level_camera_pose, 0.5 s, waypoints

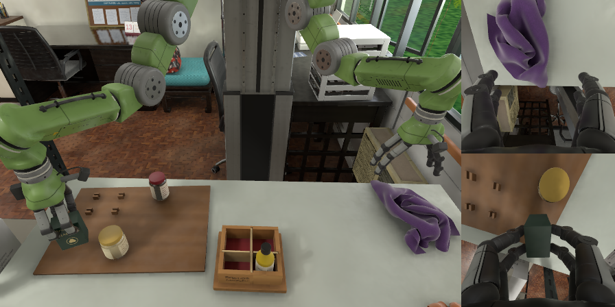R -389 521 424, 0 100 0, 39 0 -92, 34, tips 18 -25 146, 18 25 146, -18 25 146, -18 -25 146. L 453 509 587, 0 100 0, -100 0 6, 126, tips 18 74 147, 18 -74 147, -18 -74 147, -18 74 147. Base. Camera 645, -1 61 79, 100 2 0
R403630356500600500539500408034t500500500i500500500m500500500r500500500 L613627397500600500400500506126t500500500i500500500m500500500r500500500 B500500500

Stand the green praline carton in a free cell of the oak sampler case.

R429619352500600500524500403019t500513496i500481493m500480493r500520494 L614627397500600500400500506126
